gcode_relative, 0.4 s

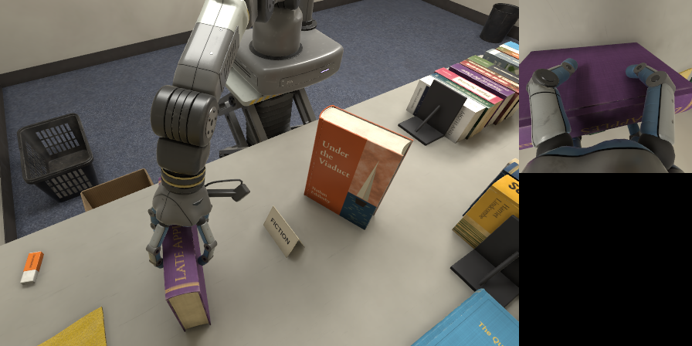R 424 -444 117, 14 -26 -96, 43 -85 29, 85, tips 0 -56 123, 45 0 123, 0 43 123, -44 0 123. Camera 701 -469 579, -56 35 -75, 51 86 2

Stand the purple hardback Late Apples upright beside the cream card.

G91 G1 X0.0 Y0.0 Z0.0 A0.0 B0.0 C0.0 S71.8
M100 (thumb) 0.0 10.1 0.0
M100 (index) -5.6 0.0 -0.7
M100 (middle) 0.0 -6.8 -0.9
M100 (ring) 7.3 0.0 -1.0
